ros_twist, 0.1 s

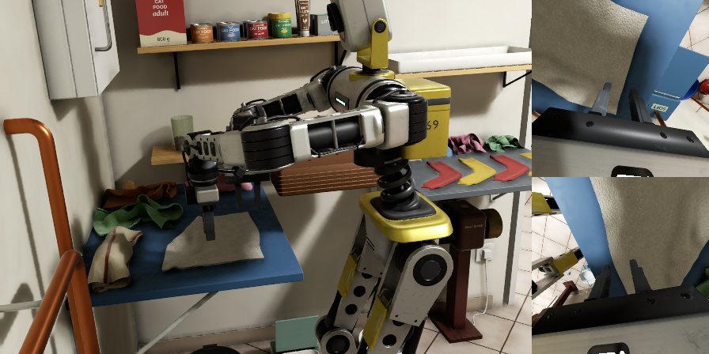R 338 -77 82, 0 0 -100, 100 -2 0, 33. L 446 56 81, 0 0 -100, -8 100 0, 32. Base. Camera 452 1213 588, -12 -94 -31, -99 14 -5

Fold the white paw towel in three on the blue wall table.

right_twist: {linear: {x: 0.003, y: 0.119, z: -0.009}, angular: {x: -0.01, y: 0.01, z: -0.69}}
right_gripper: {position: 0.033}
left_twist: {linear: {x: 0.103, y: 0.004, z: -0.011}, angular: {x: 0.01, y: 0.02, z: -0.56}}
left_gripper: {position: 0.032}
cmd_vel: {linear: {x: 0.000, y: 0.000}, angular: {z: 0.00}}
